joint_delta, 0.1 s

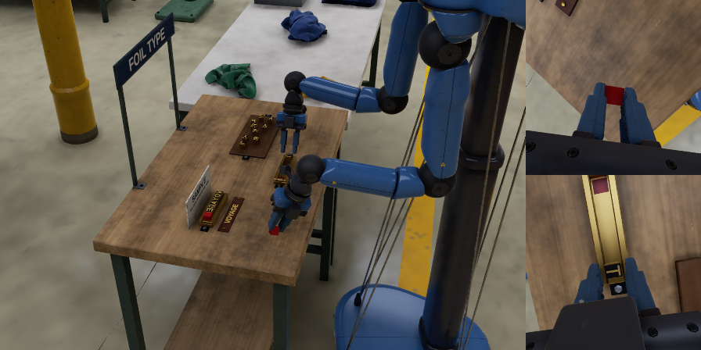R joints 20 -3 100 24 -99 -94, 416 -244 53, 9 39 -91, 97 -23 0, 29. L joints 0 -11 113 7 -78 102, 452 188 80, 39 -11 -91, -91 -23 -36, 21. Torso joints 816. Base. Camera 436 1527 1171, 3 -82 -57, -100 -3 -2

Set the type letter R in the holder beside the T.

R513529487501485509500 L500501499500500500479 B500500500
